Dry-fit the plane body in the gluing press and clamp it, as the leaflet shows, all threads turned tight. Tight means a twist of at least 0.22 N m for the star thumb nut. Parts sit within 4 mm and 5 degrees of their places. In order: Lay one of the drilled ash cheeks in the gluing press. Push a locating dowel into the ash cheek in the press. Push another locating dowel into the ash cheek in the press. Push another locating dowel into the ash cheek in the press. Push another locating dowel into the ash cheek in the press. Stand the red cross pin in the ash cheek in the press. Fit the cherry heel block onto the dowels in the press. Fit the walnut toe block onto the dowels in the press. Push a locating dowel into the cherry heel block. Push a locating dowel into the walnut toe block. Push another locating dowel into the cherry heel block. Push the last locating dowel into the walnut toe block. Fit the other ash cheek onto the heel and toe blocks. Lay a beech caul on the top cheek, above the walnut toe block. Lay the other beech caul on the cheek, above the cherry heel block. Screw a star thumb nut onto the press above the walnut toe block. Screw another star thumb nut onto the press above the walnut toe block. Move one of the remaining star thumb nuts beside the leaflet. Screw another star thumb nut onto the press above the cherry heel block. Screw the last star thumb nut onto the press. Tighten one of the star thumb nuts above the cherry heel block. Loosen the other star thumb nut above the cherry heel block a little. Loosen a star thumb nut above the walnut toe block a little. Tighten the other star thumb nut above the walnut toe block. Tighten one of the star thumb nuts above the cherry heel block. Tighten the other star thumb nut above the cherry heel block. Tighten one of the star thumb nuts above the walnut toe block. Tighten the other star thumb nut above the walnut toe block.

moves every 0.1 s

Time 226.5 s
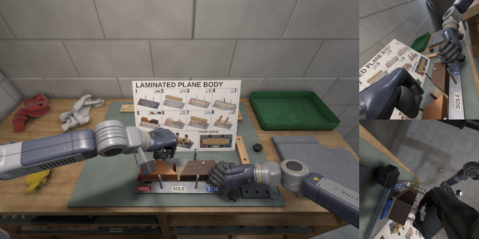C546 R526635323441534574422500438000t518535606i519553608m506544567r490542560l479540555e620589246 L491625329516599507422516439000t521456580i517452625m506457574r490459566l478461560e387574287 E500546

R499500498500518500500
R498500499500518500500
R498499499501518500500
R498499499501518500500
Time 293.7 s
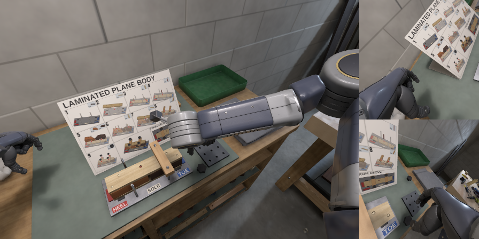C546 R515618334498600501549499587042t515518624i523575625m506575625r490540566l478539559e576542310 L384616320500600500500500400044t515494624i515413625m506456574r490460566l479461559e381591221 E500546

R551486512500475499500e572493459
R548487511500476499500e571511454
R544489511500478499500e561523453
R537490510500482499500e546525458
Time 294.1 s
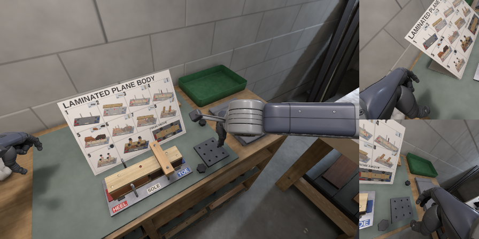C546 R534613340499600501514499599042t515518624i523575625m506575625r490540566l478539560e605544291 L384616320500600500500500400044t515494624i515413625m506456574r490460566l479461559e380591221 E500546

R529492507500486500500e531517465
R518495504500491500500
hold
R501499499
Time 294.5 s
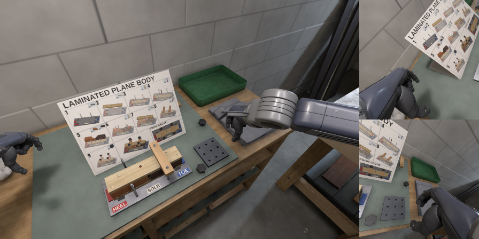C546 R543610342499600501500499600042t515518624i523575625m506575625r490540566l478539560e614548281 L383616320500600500500500400044t515494624i515413625m506456574r490460566l479461559e380591221 E500546

hold
R501500499
hold
hold
R501501498
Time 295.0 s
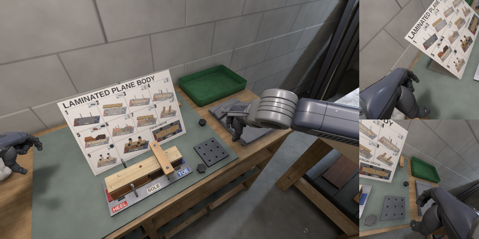C546 R543610342500600501500499600042t515518624i523575625m506575625r490540566l478539560e614548281 L384616320500600500500500400044t515494624i515413625m506456574r490460566l479461559e380591221 E500546

hold
hold
hold
Re500506501
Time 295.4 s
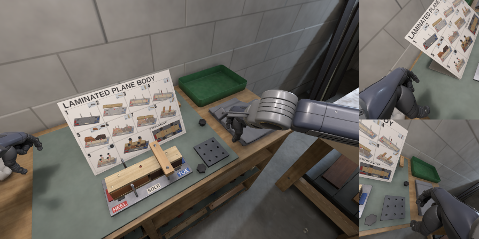C546 R543611342500600501500499600042t515518624i523575625m506575625r490540566l478539560e614549281 L384616320500600500500500400044t515494624i515413625m506456574r490460566l479461559e380591221 E500546

Re502517501
Re503525501
Re501520501
hold
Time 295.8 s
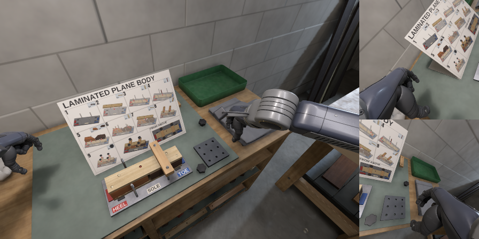C546 R543610342499600500500500600042t515518624i523575625m506575625r490540566l478539560e615556281 L383615320500600500500500400044t515494624i515413625m506456574r490460566l479461559e380591221 E500546

hold
hold
hold
B500500501
B500497505
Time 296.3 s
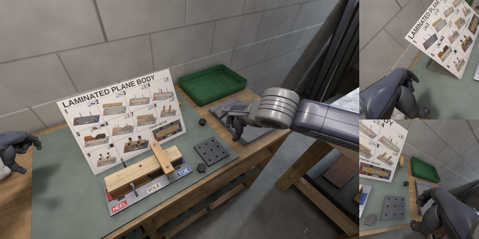C546 R543610342500600501500499600042t515518624i523575625m506575625r490540566l478539560e615556281 L384615320500600500500500400044t515494624i515413625m506456574r490460566l479461559e380591221 E500546

B500493514
B500488523
B500483532
B501478541
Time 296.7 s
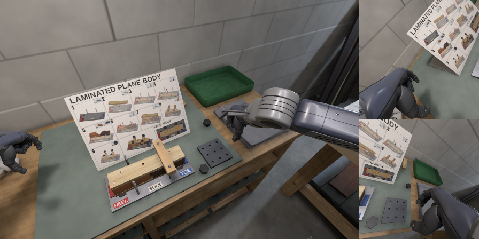C546 R543610342500600501500499600042t515518624i523575625m506575625r490540566l478539560e616556281 L384615320500600500500500400044t515494624i515413625m506456574r490460566l479461559e381591221 E500546

B501474549
B502471556
B502468562
B502465568
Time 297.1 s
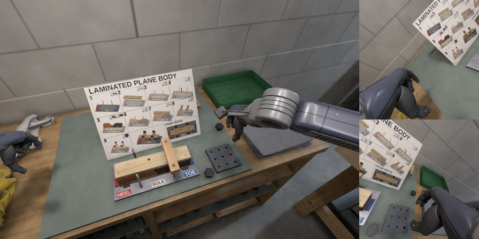C546 R543610342500600501500499600042t515518624i523575625m506575625r490540566l478539560e615556281 L384615320500600500500500400044t515494624i515413625m506456574r490460566l479461559e380591222 E500546

B502462572
B503461576
B503459579
B503458580
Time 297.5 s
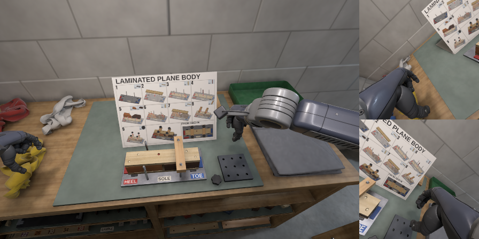C546 R543610342500600501500499600042t515518624i523575625m506575625r490540566l478539560e615556281 L384615320500600500500500400044t515494624i515413625m506456574r490460566l479461559e380591222 E500546

B503458580
B504459580
B503460579
B503461576
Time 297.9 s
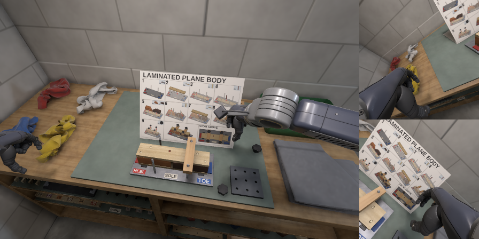C546 R543610342500600500500500600042t515518624i523575625m506575625r490540566l478539560e615556281 L383615320500600500500500400044t515494624i515413625m506456574r490460566l479461559e380591222 E500546

B502463571
B502465566
B502468561
B502472555
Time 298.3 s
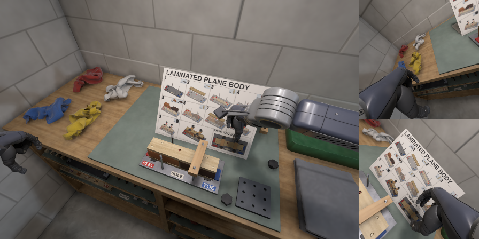C546 R543610342500600501500499600042t515518624i523575625m506575625r490540566l478539560e615556281 L383615320500600500500500400044t515494624i515413625m506456574r490460566l479461559e380591222 E500546

B501476547
B501480538
B500484530
B500489522
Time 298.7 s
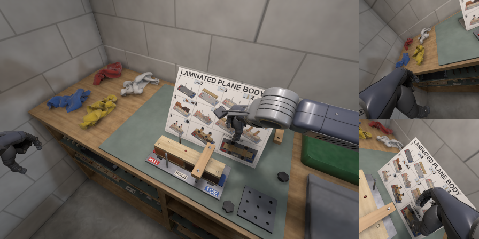C546 R543610342500600500500500600042t515518624i523575625m506575625r490540566l478539560e615556281 L383615320500600500500500400044t515494624i515413625m506456574r490460566l479461559e380591221 E500546

B500494512
hold
hold
R508501497500498499500t500498500i500503500m500503500
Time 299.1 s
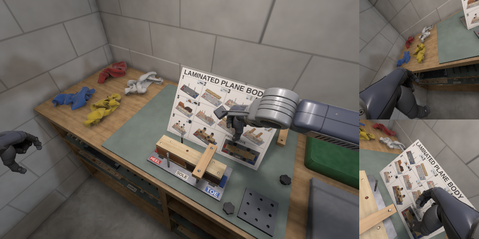C546 R543610342500600500500500600042t515518624i523575625m506575625r490540566l478539560e615556281 L384615320500600500500500400044t515494624i515413625m506456574r490460566l479461559e380591221 E500546

R520504494501496499500t500496500i500504500m500504500
R533507490502493498500t500497500
R543508488502491497500e520502451
R547509488502490497500e518501445
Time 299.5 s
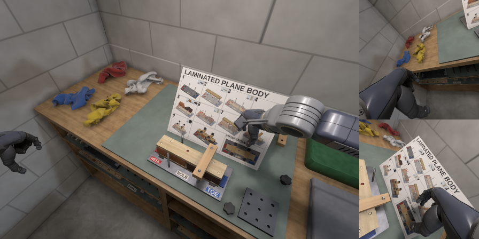C546 R553612339502600502492498600049t515515624i523579625m506579625r490540566l478539560e622557265 L384615320500600500500500400044t515494624i515413625m506456574r490460566l479461559e380591221 E500546

R549510488502489497500e513502443
R549510487502489496500
R549511488502489496500
R549512491502488496500
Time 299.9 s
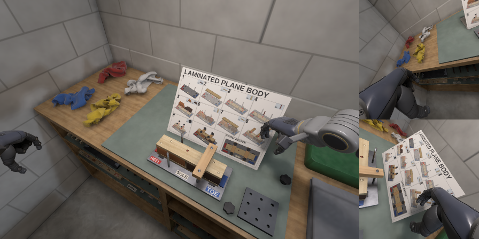C546 R577617334507600506474496597049t515515624i523579625m506579625r490540566l478539560e626558242 L384615320500600500500500400044t515494624i515413625m506456574r490460566l479461559e380591222 E500546

R549514496502486496500
R547517506503484495500e498513488
R543520516503483494500
R535523527503483493500
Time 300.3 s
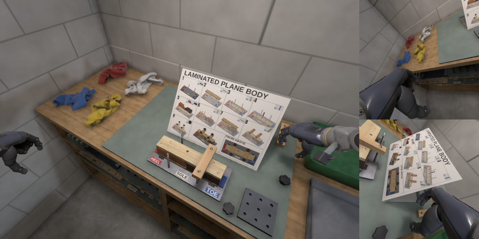C546 R596624336511599511456495590049t515515624i523579625m506579625r490540566l478539560e625566235 L383616320500600500500500400044t515494624i515413625m506456574r490460566l479461559e380591222 E500546

R527524534503482493500
R522522538503482493500
R520522540503483494500
R519522540504483494500e491520544
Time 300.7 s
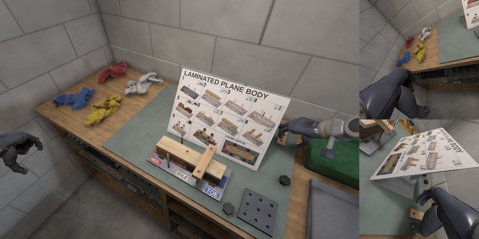C546 R608636354516597520432496573049t515515624i523579625m506579625r490540566l478539560e623579250 L383616320500600500500500400044t515494624i515413625m506456574r490460566l479461559e380592221 E500546

R518521538504484494500
R516518533503486495500
R513515527502489495500
R510511519502492496500
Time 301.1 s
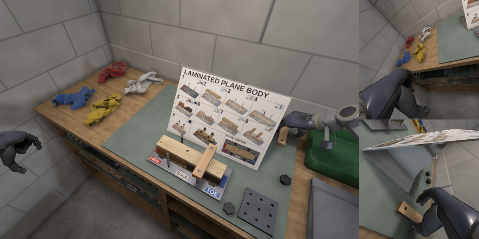C546 R614643368517595526419498558049t515515624i523579625m506579625r490540566l478539560e617583268 L383615320500600500500500400044t515494624i515413625m506456574r490460566l479461559e380591221 E500546

R507507513502495498500
R504503506501497499500
hold
hold
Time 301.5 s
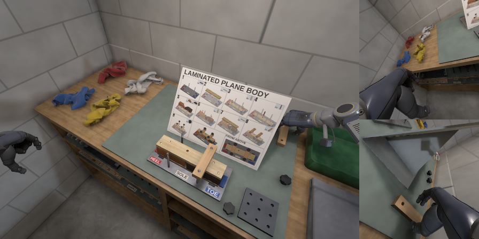C546 R617645373518594529415500552049t515515624i523579625m506579625r490540566l478539560e614584274 L383615320500600500500500400044t515494624i515413625m506456574r490460566l479461559e380591221 E500546

hold
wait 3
R499498500
hold
hold
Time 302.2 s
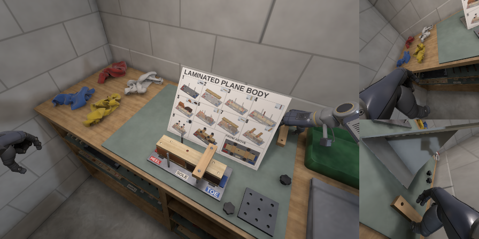C546 R617645373518594529415500552049t515515624i523579625m506579625r490540566l478539560e614584274 L383615320500600500500500400044t515494624i515413625m506456574r490460566l479461559e380591221 E500546

hold
R501508498t500506500i500495500m500495500
R501516498500500499500
R501517499t500505500i500495500m500495500
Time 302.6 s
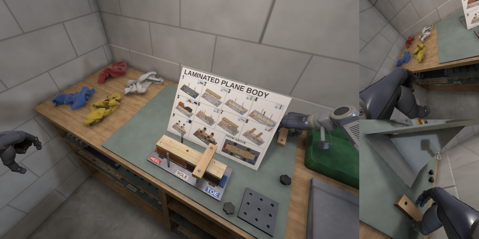C546 R617649373518594529415500552041t515519624i523575625m506575625r490540566l478539560e613586274 L383615320500600500500500400044t515494624i515413625m506456574r490460566l479461559e380591221 E500546

R501513499t500504500i500495500m500495500
R500508499t500504500i500495500m500495500
Rt500504500i500495500m500495500
Rt500504500i500495500m500495500
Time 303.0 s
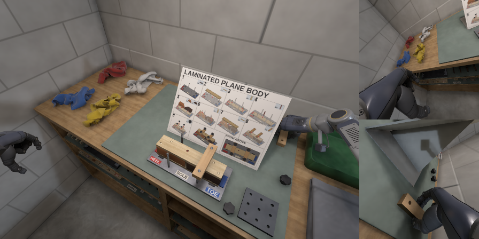C546 R617653373519594529415501552031t515523625i523569626m506569626r490540566l478539560e612588275 L383615320500600500500500400044t515494624i515413625m506456574r490460566l479461559e380591221 E500546

Rt500504500i500495500m500495500
Rt500506499i500497499m500498499l501500499
Rt501517496i499493498m500494497r500500498l501500498
R500497499t502527491i499489496m500489495r500500497l501500497
R500494499t503528490i499487496m500487495r500500497e502495499
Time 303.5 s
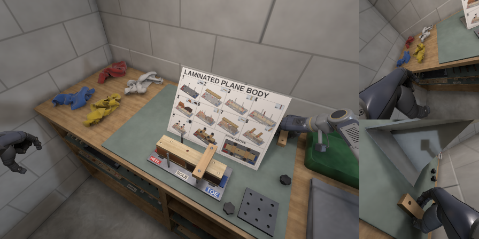C546 R617652373519594529415501552027t515525624i523567625m506567625r490540564l479539558e612588275 L383615320500600500500500400044t515494624i515413625m506456574r490460566l479461559e380591221 E500546

R500491499t503528490i498485495m499485494r500500497l501500497e503492499
R500489499r500500497
R499492498r500500497l500500498
Rr500500497l500500498
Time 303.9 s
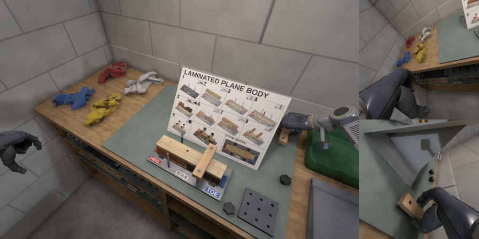C546 R617649373519594529415501552026t515526624i523567625m506567625r490540560l479539555e614585274 L383615320500600500500500400044t515494624i515413625m506456574r490460566l479461559e380591221 E500546

R500499499
Rr500501498l500501498
R500498499
R501493496
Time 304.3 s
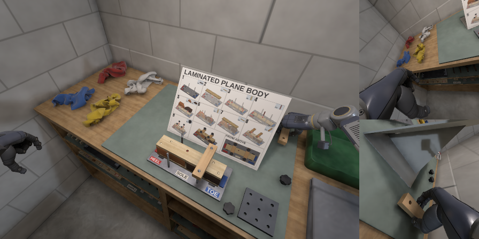C546 R617649373519594529415501552026t515526624i523567625m506567625r490541558l479540552e614585274 L383615320500600500500500400044t515494624i515413625m506456574r490460566l479461559e380591221 E500546

R502488491m500486495r499501499l500501499
R503485484
R503484477
R498488473r500501499l500501499
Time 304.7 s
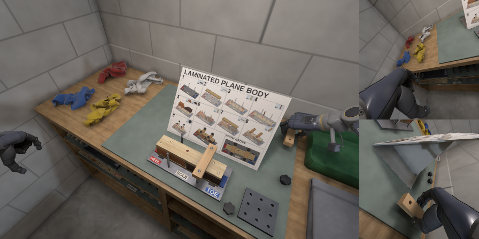C546 R618642365519594529415501552026t515526624i523567625m506567625r490541557l478541552e618584267 L383615320500600500500500400044t515494624i515413625m506456574r490460566l479461559e380591221 E500546

R491492472e510497469
R482495468e509498466
R476497464e507500462
R471499460e505501459
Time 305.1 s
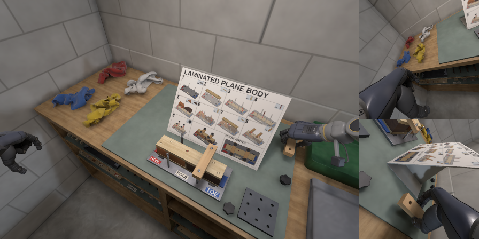C546 R610641351519594529415501552026t515526624i523567625m506567625r490542556l478542551e622583251 L383615320500600500500500400044t515494624i515413625m506456574r490460566l479461559e380591221 E500546

R469499457e503499459
R469498456e500499459
R469498457500499500500e498497461
R468498457e496497462
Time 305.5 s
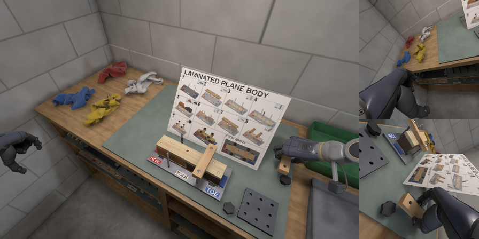C546 R596641333519594530415501552026t515526624i523567625m506567625r490542556l478542551e622583233 L383615320500600500500500400044t515494624i515413625m506456574r490460566l479461559e380591222 E500546

R468498458e495495464
R466496461e494495468
R464494466e495493475
R462492475e498492487
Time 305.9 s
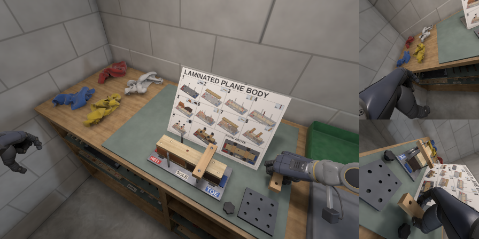C546 R581639317519594530415501552026t515526624i523567625m506567625r490542556l478542551e620580219 L384615320500600500500500400044t515494624i515413625m506456574r490460566l479461559e380591222 E500546

R460489484e504485504
R457486495e511481521
R454484504
R453482511500499501500
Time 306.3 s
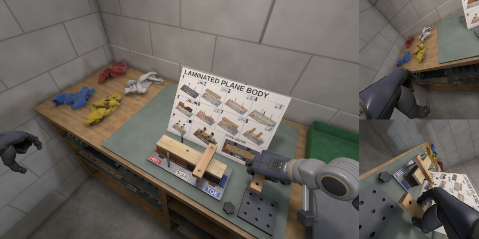C546 R562632316519594530414501551026t515526624i523567625m506567625r490542556l478542551e623575227 L384615320500600500500500400044t515494624i515413625m506456574r490460566l479461559e380591222 E500546

R454481515
R454480517e497520561
R454480517e491519565
R454481516
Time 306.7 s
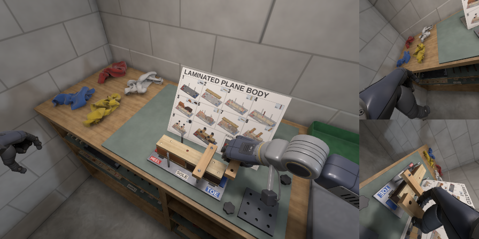C546 R544625323518594530414501551026t515526624i523567625m506567625r490542556l478542551e622582252 L384615320500600500500500400044t515494624i515413625m506456574r490460566l479461559e380591222 E500546

R454481516
R454480516
R454480516
R455481516e465486558
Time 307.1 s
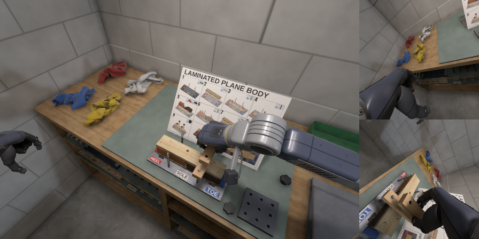C546 R522616331518594529414501551026t515526624i523567625m506567625r490542556l478542551e611582281 L384615320500600500500500400044t515494624i515413625m506456574r490460566l479461559e380591221 E500546

R455481516
R456481515
R458483514
R463489512
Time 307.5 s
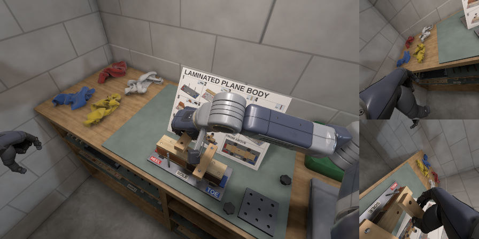C546 R503608338519594529414501551026t515526624i523567625m506567625r490542556l478542551e595576301 L384615320500600500500500400044t515494624i515413625m506456574r490460566l479461559e380591221 E500546

R470497510e471492520
R478507507
R485516505
R492524503
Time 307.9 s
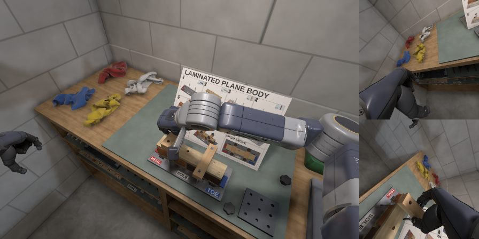C546 R494612342519594529414501551026t515526624i523567625m506567625r490542556l478542551e585576307 L384615320500600500500500400044t515494624i515413625m506456574r490460566l479461559e381591221 E500546

R496528501
R499524500
R500517499
R501508499
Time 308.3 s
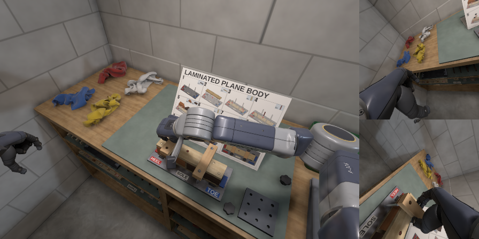C546 R493623342518594530414501551026t515526624i523567625m506567625r490542556l478542551e584582306 L384615320500600500500500400044t515494624i515413625m506456574r490460566l479461559e380591221 E500546

hold
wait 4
R502499498
hold
hold
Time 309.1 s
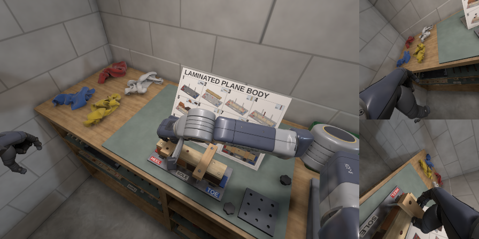C546 R493623342518594530414501551026t515526624i523567625m506567625r490542556l478542551e584583306 L384615320500600500500500400044t515494624i515413625m506456574r490460566l479461559e380591221 E500546

hold
R501501499500500499500
R501503499500500498500
R501504499t502527491i499485496m499485494r500501499e499497502
R501504499
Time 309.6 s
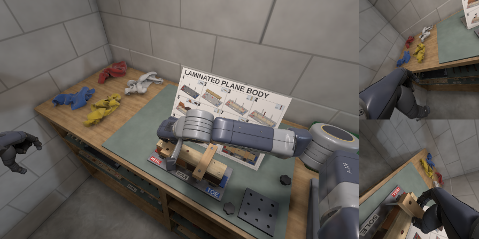C546 R493624342520593530414502551026t515526624i523567625m506567625r490542556l478542551e583582306 L384615320500600500500500400044t515494624i515413625m506456574r490460566l479461559e380591221 E500546

R501504498
R501505498
R501505499
R501505499
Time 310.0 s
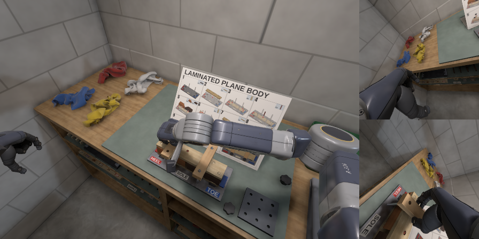C546 R493626342520593530414502551026t515526624i524567625m506567625r490543556l478542551e583583306 L384615320500600500500500400044t515494624i515413625m506456574r490460566l479461559e380591221 E500546

R501504499
R501504499
R501505499
R501505499
